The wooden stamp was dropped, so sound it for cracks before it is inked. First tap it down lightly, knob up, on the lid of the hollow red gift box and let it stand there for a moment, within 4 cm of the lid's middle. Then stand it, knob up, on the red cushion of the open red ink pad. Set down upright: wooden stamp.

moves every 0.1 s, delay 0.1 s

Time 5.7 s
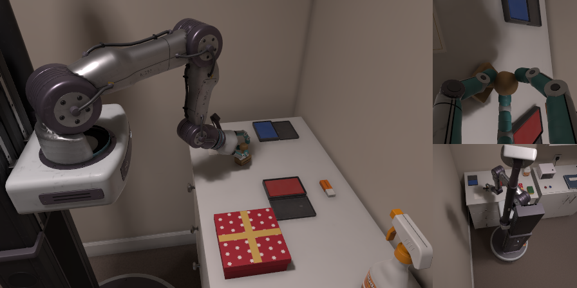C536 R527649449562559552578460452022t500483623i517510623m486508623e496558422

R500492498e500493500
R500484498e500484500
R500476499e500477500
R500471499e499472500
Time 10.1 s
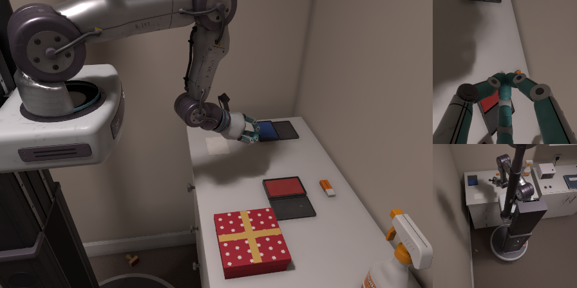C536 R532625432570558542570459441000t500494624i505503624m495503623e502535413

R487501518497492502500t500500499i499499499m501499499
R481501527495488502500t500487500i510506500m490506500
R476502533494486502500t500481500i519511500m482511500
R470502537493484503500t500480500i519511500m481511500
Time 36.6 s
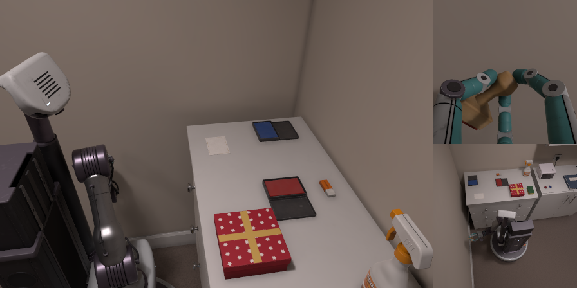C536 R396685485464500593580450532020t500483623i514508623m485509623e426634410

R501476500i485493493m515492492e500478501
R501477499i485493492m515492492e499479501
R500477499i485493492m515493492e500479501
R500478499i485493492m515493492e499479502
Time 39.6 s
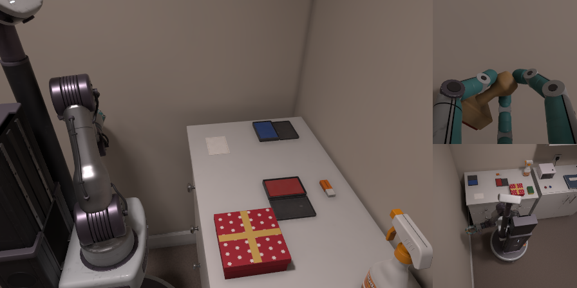C536 R399638487466500594582450529020t500483623i514508623m485509622e426585412

R538499509500510500500i485493492m515493492
R547499510501512500500i485493492m515493492
R553499509501513500500i485493492m515493492
R557499508501514500500i485493492m515493492
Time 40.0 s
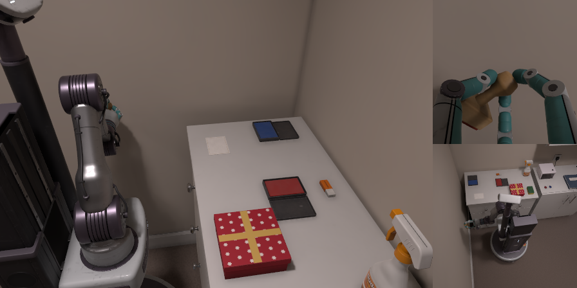C536 R415638491480499598585450517020t500483623i514508623m485509622e431585413

R558499505501514500500i485493492m515493492
R559500502501514500500i485493492m515493492
R559500499501514500500i485493492m515493492
R559499497500514500500i485493492m515493492
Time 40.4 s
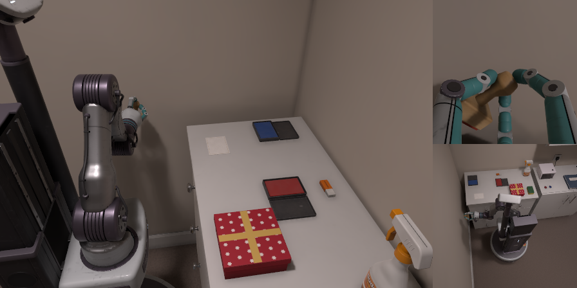C536 R435638494497498600586450502020t500483623i514508623m485509622e438585415

R559499494500515500500i485493492m515493492
R559499490501515500500i485493492m515493492
R559500487501515500500i485493492m515493492
R557500485501514500500i485493492m515493492
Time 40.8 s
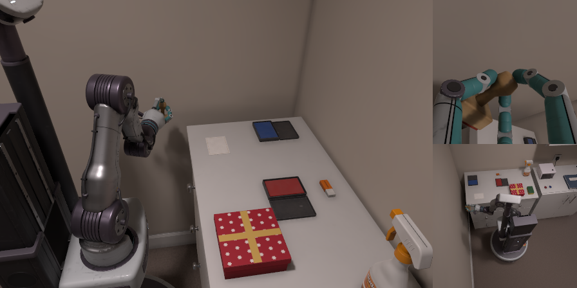C536 R461638492519497598585450482020t500483623i514508623m485509622e446586415

R556499483501514500500i485493492m515493492
R556499479501514500500i485493492m515493492
R555499476501515500500i485493492m515493492
R554500474501514500500i485493492m515493492
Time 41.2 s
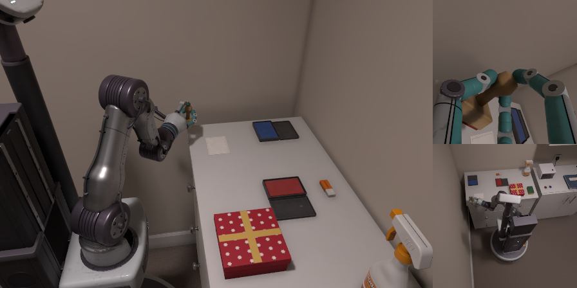C536 R484638486538496593579450466020t500483623i514508623m485509622e454586413

R552500472500514500500i485493492m515493492
R551500469500514500500i485493492m515493492
R549500466501514500500i485493492m515493492
R547502464501514500500i485493492m515493492
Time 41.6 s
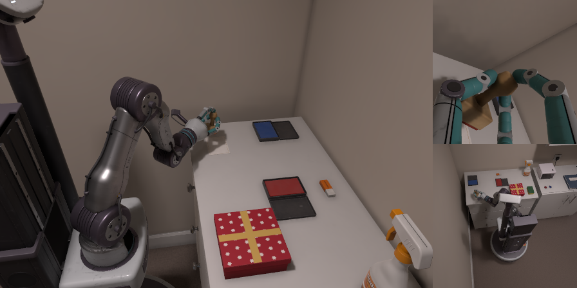C536 R505638475555496583571450450020t500483623i514508623m485509622e462586410

R543504464500513500500i485493492m515493492
R536507467500512499500i485493492m515493492
R530511471500510499500i485493492m515493492
R524514475500508500500i485493492m515493492
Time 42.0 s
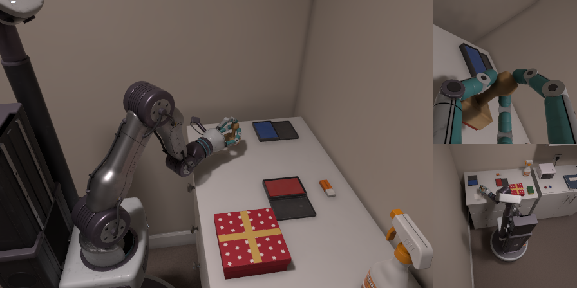C536 R520639464567495574562450440020t500483623i514508623m485509622e469588407

R518513480501506500500i485493492m515493492
R512510485501504500500i485493492m515493492
R507507490500503500500i485493492m515493492
Ri485493492m515493492
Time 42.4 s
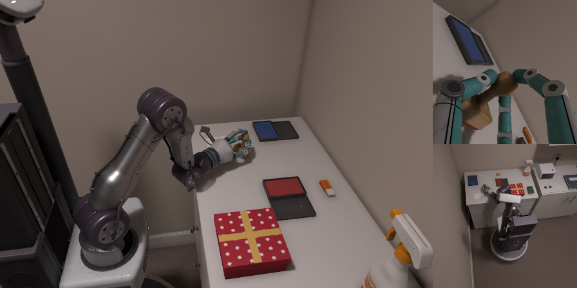C536 R528645456574494567556450434020t500483623i514508623m485509622e476592408

R501501497i485493492m515493492
Ri485493492m515493492
Ri485493492m515493492
Ri485493492m515493492
Ri485493492m515493492
Ri485493492m515493492
R500499498i485493492m515493492
Ri485493492m515493492
Ri485493492m515493492
R500499499i485493492m515493492
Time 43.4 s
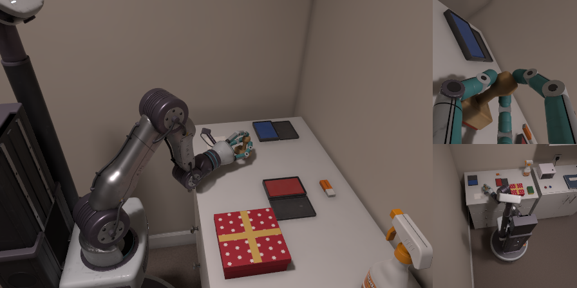C536 R529646455575495566555450434020t500483623i514508623m485509622e477593408

Ri485493492m515493492
R500501499i485493492m515493492
R500503499i485493492m515493492
R500504499i485493492m515493492
R500505499i485493492m515493492
R500504498i485493492m515493492
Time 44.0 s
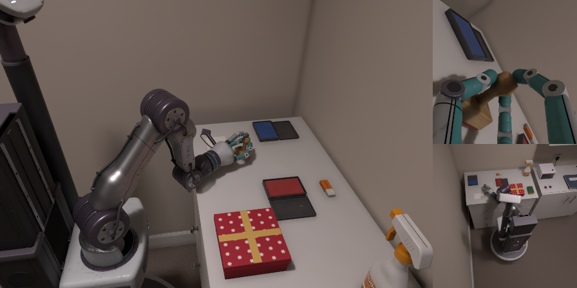C536 R529647455575495566556450434020t500483623i514508623m485509622e477594408

R500503498i485493492m515493492
Ri485493492m515493492
R500502499i485493492m515493492
R500502499i485493492m515493492
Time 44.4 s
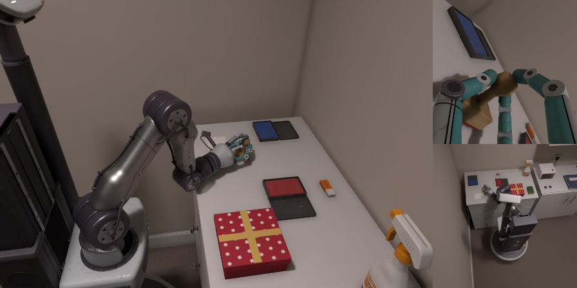C536 R529648455575495566555450434020t500483623i514508623m485509622e478595409

R500499499i485493492m514494493
Ri484493492m514494493
Ri484493492m514494493
Ri485493492m514494493
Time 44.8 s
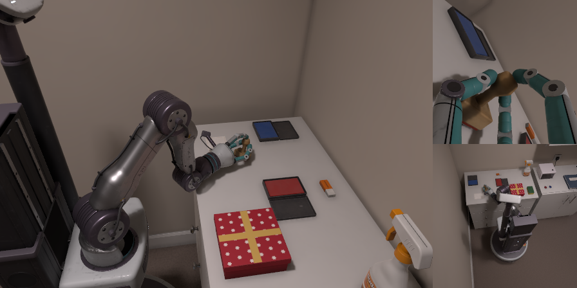C536 R529648455575495566555450434020t500483623i514508623m485509622e478595409

Ri485493492m514494493
Ri485493492m514494493
Rt500509496i487494493m512495494
Rt500504499i494497498m505498498
Rt500499500i501500500m499500500
Rt500497500i502501500m498501500
Rt500496500i504502500m496502500
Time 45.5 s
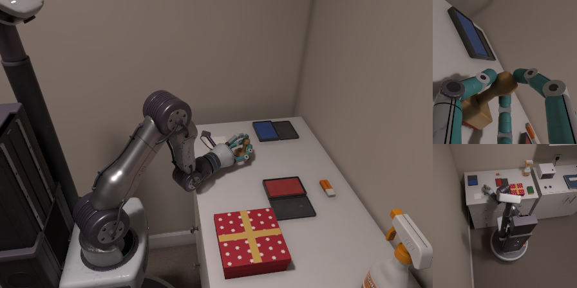C536 R529648455575495566556450434023t500482623i516509623m484509623e478595409

Rt500486500i513508500m487507500
Rt500486500i513508500
Ri510506500
hold
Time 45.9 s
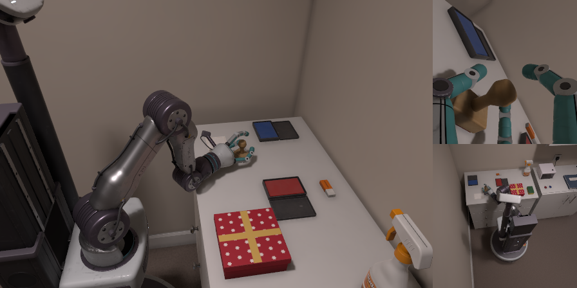C536 R529648455575495566556450434044t500471623i525514623m475514623e478595409

hold
hold
hold
R500499498495500506500t500501500i498499500m501499500
R498499497491500511500t500506499i493496498m507496499
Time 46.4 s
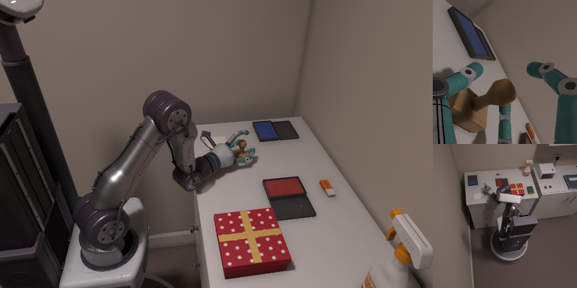C536 R529649455575496566556450434054t500466623i529517623m471517623e478595409

R497497496489500514500t500502500i497498499m502499500
R497498497488500514500t500507499i492495498m508495499
R497498497488500514500t500499501i501501501m499501501
R497498497488500515500
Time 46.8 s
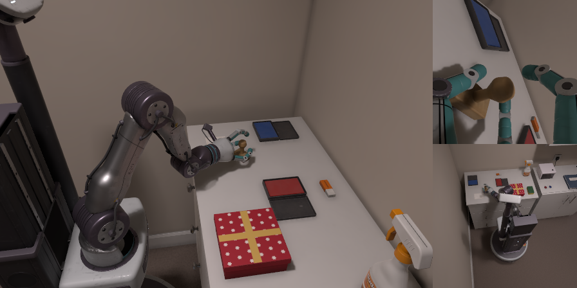C536 R528648454573521565565451442042t500472623i523513622m476514622e469586402

R498498497488500515500
R497498497488500514500t500505500i497498500m504498500
R497499497488500514500t500505499i495497499m505497499
R498499497489500514500t500505500i496498500m504498500
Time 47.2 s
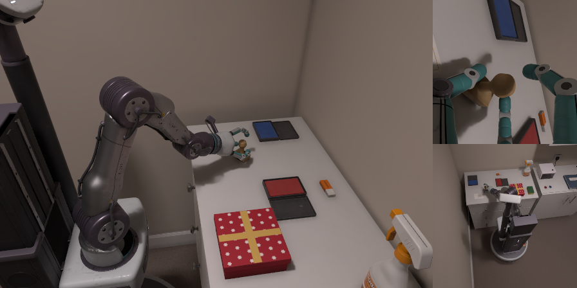C536 R526648453567545559575455451043t500472623i524514623m476514623e461580394

R499499498492500509500t500504499i496498499m504498499
Rt500508498i491495497m509495497
Rt500501500i500500501m500500501
Rt500498501i502501501m498501501
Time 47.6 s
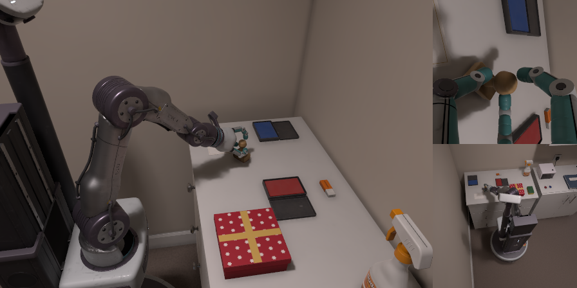C536 R526648453561557555579459455027t500479622i517510621m482510622e459578392

hold
R500500498
Rt500505500i497498500m504498500
hold
Rt500505500
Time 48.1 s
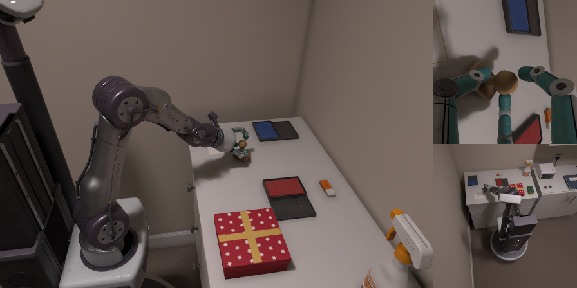C536 R526648453561557555579459455033t500477623i520512623m480512623e458578392

Rt500505500i496498500m504498500
Rt500505500i496498500m504498500
Rt500501500i498499500m504498500
Rt500503499i498499499m502499499
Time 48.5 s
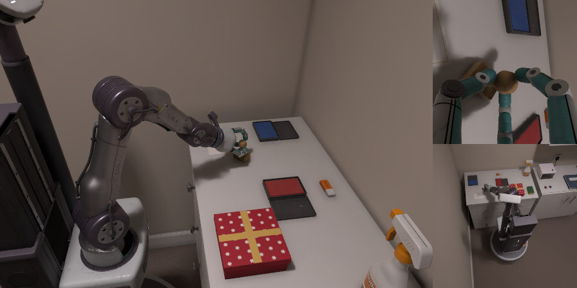C536 R526648453561557555579459455024t500482624i517510623m484509623e458578392

Rt500507497i492495496m508496496
Rt500510496i489493495m510494495
Rm510494495
R500495499501500500500
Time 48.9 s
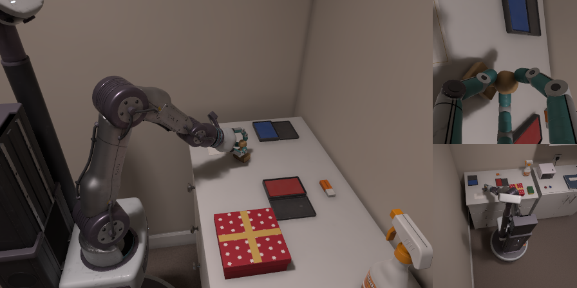C536 R526648453561557555579459455021t500483623i516509623m485509623e458578392

R499488498501500499500t500508496
R498481497502500498500
R498479497502500498500
R499484497
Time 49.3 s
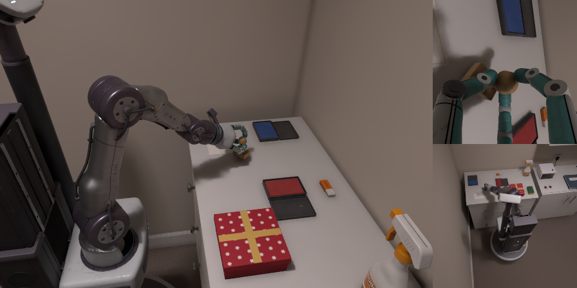C536 R525644452562556555578458454021t500484623i516509623m485509623e456577390

R500492498501500499500
hold
hold
hold
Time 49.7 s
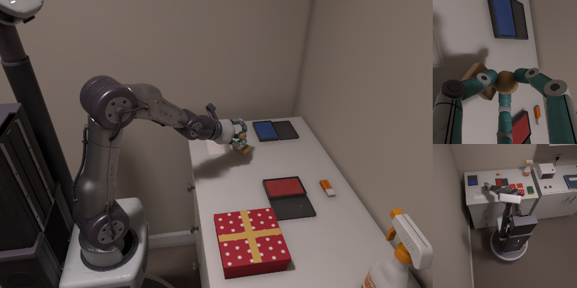C536 R525640452563554556578458453021t500484623i516509623m485509623e454576388

R501492497
R502484495500501500500
R505477488500503500500
R508476479500505500500
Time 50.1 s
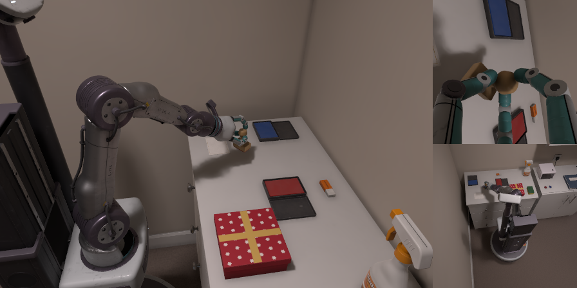C536 R525636451563554555577458453021t500484623i516509623m485509623e453576387

R512480466500509500500
R515486456500511500500
R515493450500513500500
R514497446500514500500t500510496i488493494m512493494
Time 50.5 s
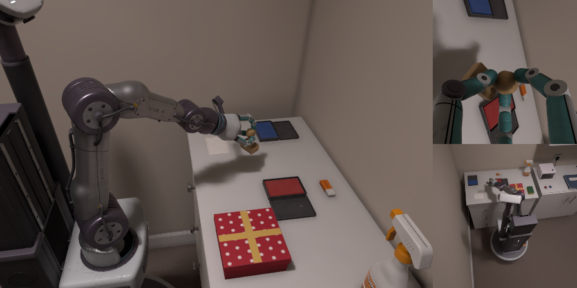C536 R531628437570554547571458443021t500484623i516509623m485509623e448574381

R511500444500515500500t500511495i486492493m513493493
R509500443500515500500i486492492m514492492
R505500443500515500500
R502501442500515500500
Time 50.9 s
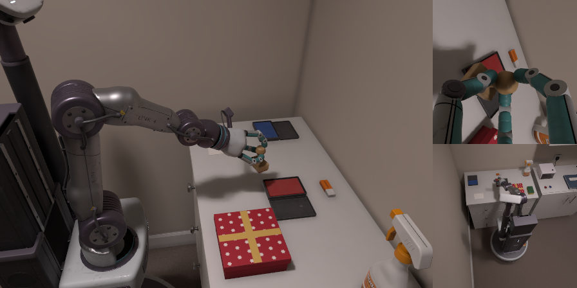C536 R535628415578554532558458430020t500484623i516509623m486508623e443574377

R499501442499515500500
R496501443499516500500
R493501444500516500500
R490501447500515500500
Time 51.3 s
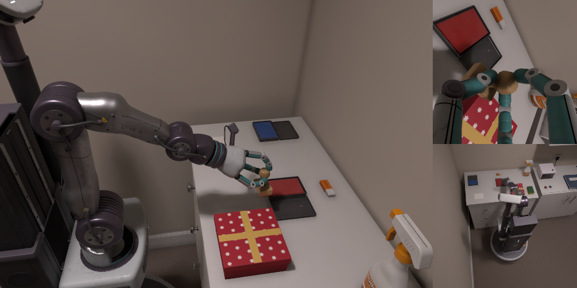C536 R535628393583554515542458420020t500484623i516509623m486508623e437574375

R489502452500514501500
R489504458500513501500
R490507466500510500500
R491510474499508500500
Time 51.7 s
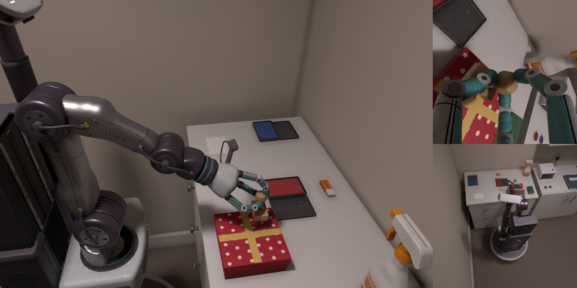C536 R531629377584554501528458414020t500484623i516509623m486508623e431574375

R494512482499505500500t500509496i488493494m511494494
R497511490500503500500t500508497i491494496m509495496
R500507495
hold
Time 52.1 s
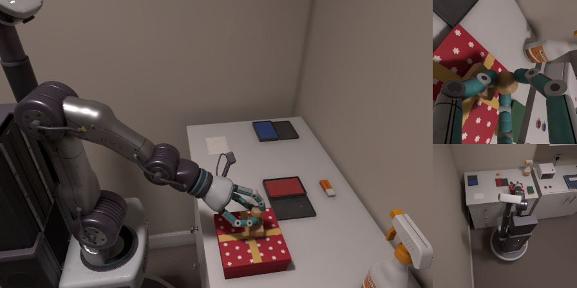C536 R528633369584554494521458412021t500484623i516509623m485508623e431574376

Ri490494495
R500500499
hold
R500502499
R500504498
R501505498
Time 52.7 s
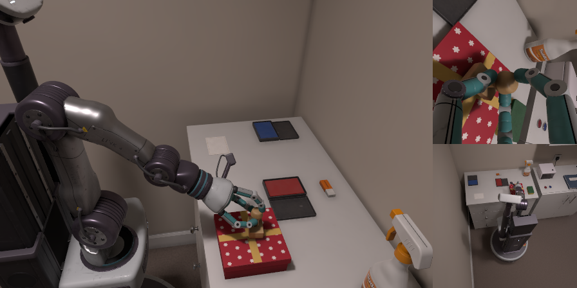C536 R528634369584554494521458412021t500484623i516509623m485509623e431574376

R501504499
R500503499
R500502499
R500500499
